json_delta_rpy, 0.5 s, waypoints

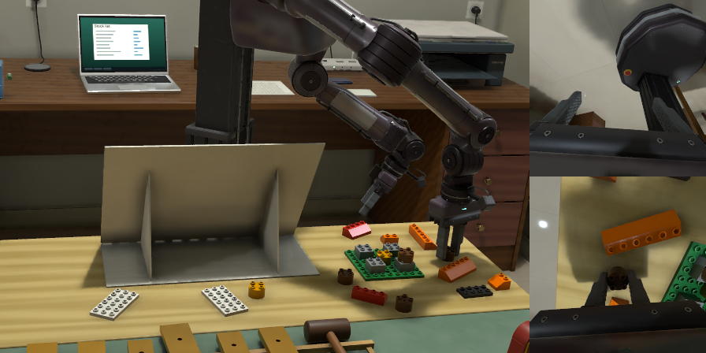R 475 -101 758, 0 -1 -100, -57 -82 0, 30. L 185 350 643, -46 -19 -87, 21 -97 10, 110. Base. Camera 642 -1711 1472, -33 88 -34, 93 37 6

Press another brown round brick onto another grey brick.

{"right": {"position": {"x": -6.0, "y": -2.6, "z": 46.1}, "rotation": {"roll": 0.1, "pitch": -0.1, "yaw": -0.9}, "grip": 0.00}, "left": {"position": {"x": -0.1, "y": -0.1, "z": 0.0}}, "base": {"forward": -0.1, "left": 0.1, "turn_left": 0.0}}
